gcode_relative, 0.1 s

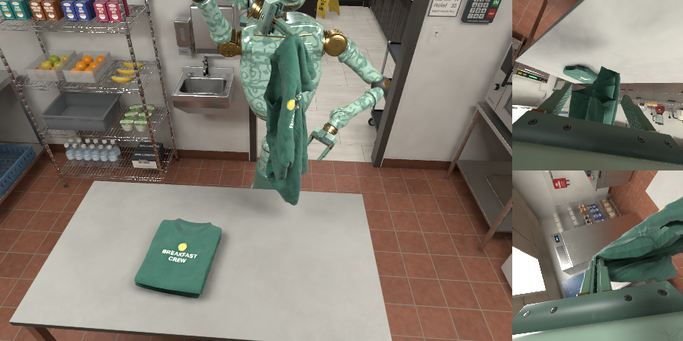R 505 0 867, 62 70 -36, -24 -27 -93, 2. L 357 140 261, 54 -61 -58, 75 67 0, 90. Base. Camera 1648 -96 1297, -75 -1 -66, -1 100 0

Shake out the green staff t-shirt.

T1 G91 G1 X0.0 Y0.0 Z0.0 A0.0 B0.0 C0.0 S0.0
